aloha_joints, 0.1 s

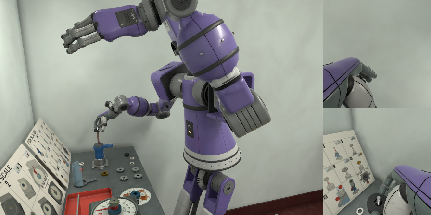R joints -15 47 27 131 18 -84 98, 352 -459 205, 48 12 -87, 20 -98 -2, 21, tips 16 22 106, 17 71 107, 6 45 63, -10 43 55. L joints 98 56 -30 91 -95 78 -101, 507 246 677, 32 -86 -40, -93 -36 3, 96, tips 15 12 123, 21 -106 124, 4 -106 125, -13 -107 122. Torso joints 528. Base. Camera 638 832 648, -46 -85 -24, -88 48 -1
[1.712, 0.978, -0.528, 1.592, -1.653, 1.358, -1.757, 1.00, 0.015, 0.012, 0.123, 0.021, -0.106, 0.124, 0.004, -0.106, 0.125, -0.013, -0.107, 0.122, -0.263, 0.812, 0.471, 2.280, 0.320, -1.467, 1.719, 0.22, 0.016, 0.022, 0.106, 0.017, 0.071, 0.107, 0.006, 0.045, 0.063, -0.010, 0.043, 0.055, 0.528, 0.000, 0.000, 0.000]

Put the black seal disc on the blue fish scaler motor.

[1.712, 0.978, -0.528, 1.592, -1.653, 1.358, -1.757, 1.00, 0.015, 0.012, 0.123, 0.021, -0.106, 0.124, 0.004, -0.106, 0.125, -0.013, -0.107, 0.122, -0.266, 0.805, 0.463, 2.274, 0.310, -1.456, 1.720, 0.06, 0.016, 0.028, 0.104, 0.018, 0.064, 0.105, 0.006, 0.045, 0.063, -0.010, 0.043, 0.055, 0.528, 0.000, 0.000, 0.000]
